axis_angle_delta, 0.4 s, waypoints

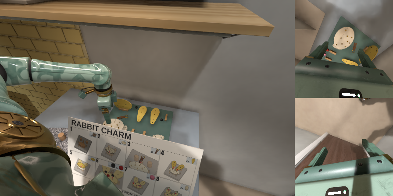R 169 -628 54, 0 0 -100, 50 86 0, 110. L 338 471 127, -1 0 -100, 70 72 -1, 94. Base. Head 40 41. Camera 116 54 604, 57 48 -66, 64 -77 0

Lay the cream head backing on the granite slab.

right position: 0.0 0.0 0.0
left position: -0.1 0.0 -8.7; rotation: -0.23 -0.14 -0.96 1.5
base: 0.0 0.0 0.0
head: -0.2 0.0
